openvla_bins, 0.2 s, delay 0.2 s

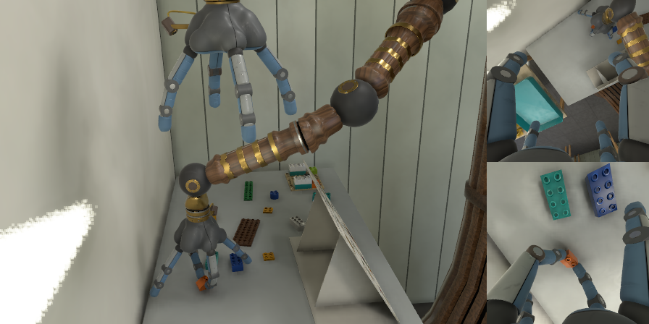R -104 305 1252, 4 93 37, 49 30 -82, 25, tips 0 -18 178, 133 0 168, 1 27 178, -135 0 166. L -23 -82 808, 5 93 37, -29 -34 90, 195, tips 0 110 179, 110 0 179, 0 -110 179, -110 0 179. Camera 769, -5 -93 -37

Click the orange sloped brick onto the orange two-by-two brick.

128 123 127 128 128 128 14 128 128 128 126 128 129 128 128 128 129 128 129 128 128 128 128 128 128 255 128 128 128 128 128 128 128 128 128 128 128 128
